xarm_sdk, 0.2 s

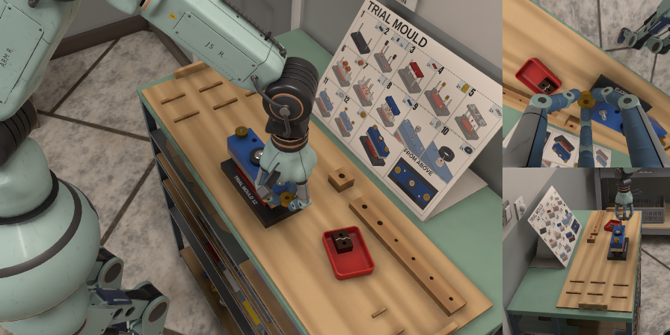R 239 -449 133, 0 -1 -100, 33 94 -1, 21, tips 0 -18 146, 16 9 147, -17 9 147. Base. Camera -225 -749 848, 51 42 -75, 62 -79 -2
arm.set_servo_cartesian([239.4, -448.6, 132.7, -179.4, 0.2, 160.6])
arm.set_gripper_position(128)
arm.move_thumb(0.0, -18.4, 146.0)
arm.move_index(16.1, 8.7, 146.6)
arm.move_middle(-16.9, 9.4, 146.8)
base.move(0.0, 0.0, 0.0)

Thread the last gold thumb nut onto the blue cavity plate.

arm.set_servo_cartesian([268.5, -416.6, 150.7, -180.1, 0.2, 182.1])
arm.set_gripper_position(38)
arm.move_thumb(0.0, -10.1, 142.0)
arm.move_index(4.2, 2.8, 140.7)
arm.move_middle(-4.6, 2.9, 140.4)
base.move(-0.1, 0.2, 0.0)
